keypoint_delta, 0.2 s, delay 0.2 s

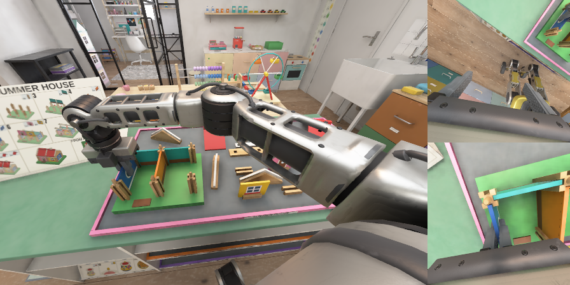R -268 366 272, 0 100 1, 99 0 11, 5. L -378 121 -37, 0 100 0, 91 0 42, 110. Base. Head -25 42. Camera 439, 0 67 74, 100 0 0

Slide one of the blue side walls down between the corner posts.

R500503499485499500515499504 L500500500 B500500500
